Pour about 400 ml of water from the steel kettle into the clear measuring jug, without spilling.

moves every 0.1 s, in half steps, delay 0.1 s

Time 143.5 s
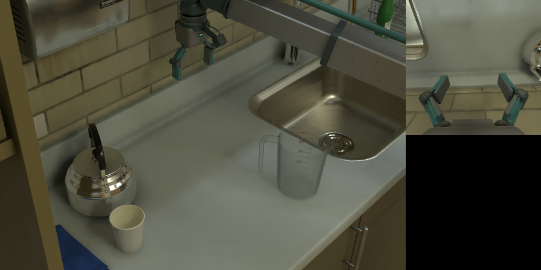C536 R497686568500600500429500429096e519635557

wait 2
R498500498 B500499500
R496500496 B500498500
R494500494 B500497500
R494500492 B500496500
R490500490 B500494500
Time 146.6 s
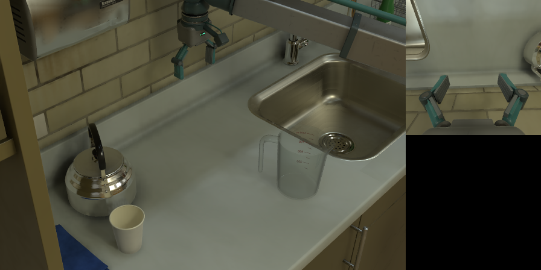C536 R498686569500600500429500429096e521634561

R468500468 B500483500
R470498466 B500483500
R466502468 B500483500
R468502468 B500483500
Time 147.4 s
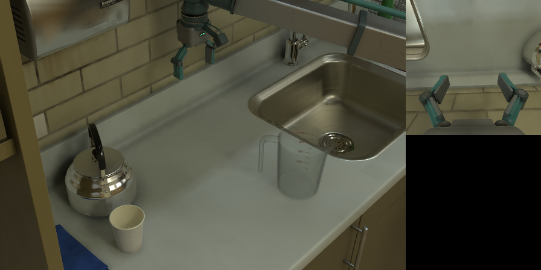C536 R498686568500600500429500429096e522634562

R474500474 B500486500
R476500474 B499487500
R478500476 B500488500
R478500480 B501489500
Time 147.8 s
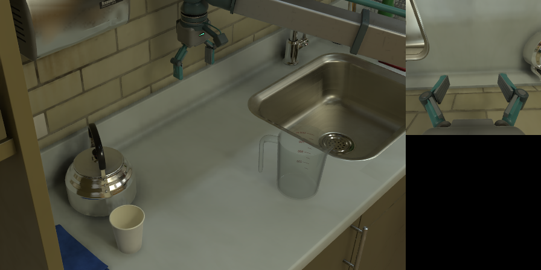C536 R498686568500600500429500429096e522634563

R478502482 B500490500
R482500480 B500490500
R486498480 B500491500
R484502486 B500492500
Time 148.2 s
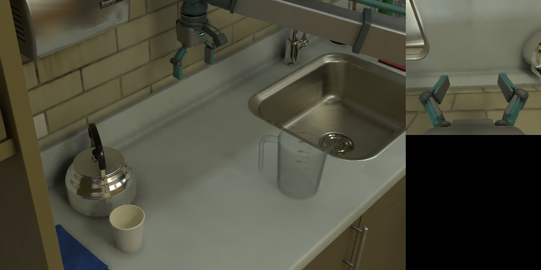C536 R498686568500600500429500429096e522634563

R486500488 B500494500
R488500488 B500495500
R490500492 B500496500
R494500494 B500496500
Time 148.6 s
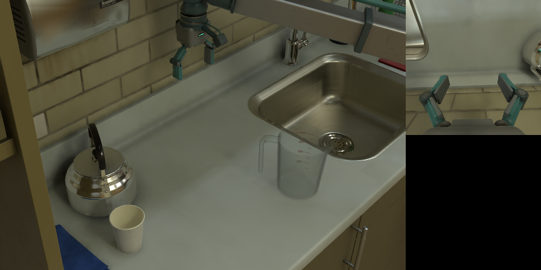C536 R497686568500600500429500429096e521634563

R496500496
R498500496
hold
hold
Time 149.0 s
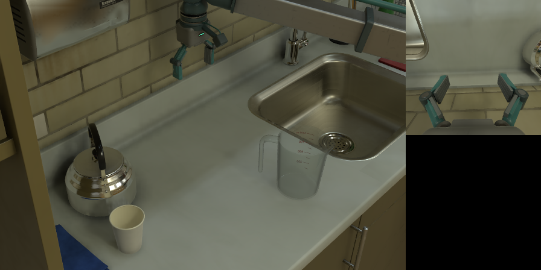C536 R497686568500600500429500429096e521634563

hold
hold
R498500496500500502500
R494502490498500506495
R490502480496500512500
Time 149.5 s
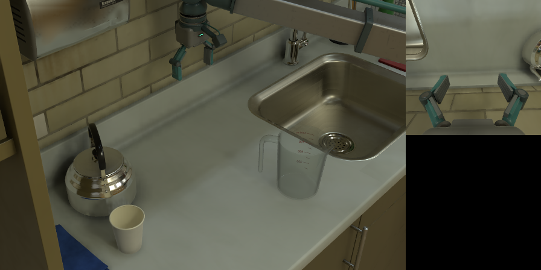C536 R497686567499600500429500429096e521634562

R484504470494500518490
R475504458492502526500
R469506446492502532490
R463506436491502540500
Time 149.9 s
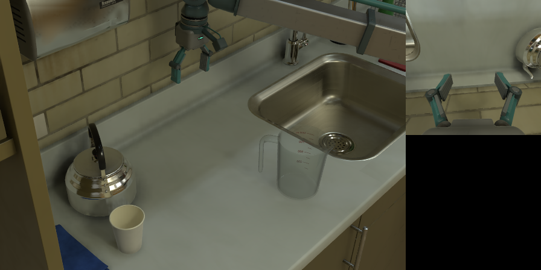C536 R494687563489599497429490430085e525635559

R459508429489502544490
R457508425487502548500
R457508425487502548491
R457506423487502550500
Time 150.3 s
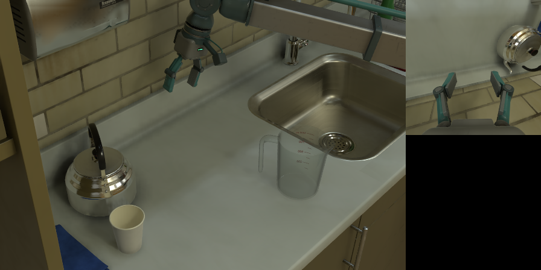C536 R488688552467594491433470432070e532640552

R457506423487502550493
R457506423487502550500
R457508425487502548495
R457506423487502548500
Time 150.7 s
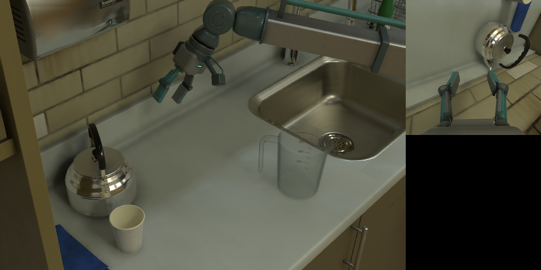C536 R481689539443581485444448436058e539648544

R457506423487502550496
R457506423487502550500
R459506425487504550497
R459506423487502548500
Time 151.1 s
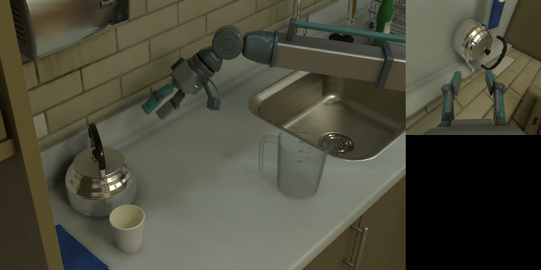C536 R474690527424562481459431441050e543659535

R459506423487502548497
R461504428487502546500
R463504434489502544500
R469504444490502536500
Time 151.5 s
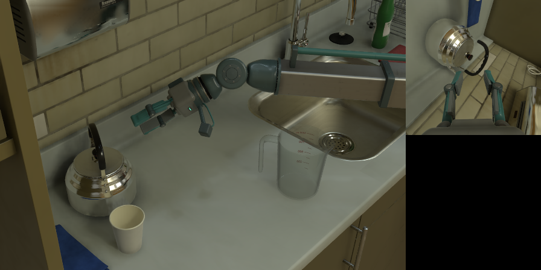C536 R468691515411539478478418447045e544671526

R475504454492502530497
R482504466494502522500
R488504480496502516500
R494500490
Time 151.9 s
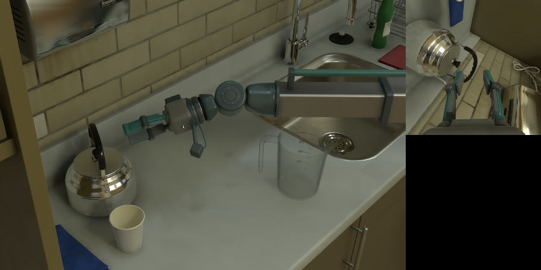C536 R464692508405523478491414450042e543679520

R498500494498500504500
hold
R500500498
hold
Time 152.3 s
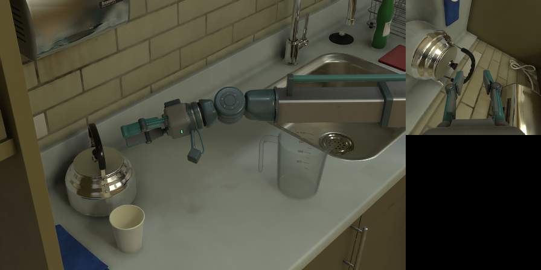C536 R464692507405520478493413451042e543680519

hold
R494502498
R486504496
R472506492
R456510489500500500497
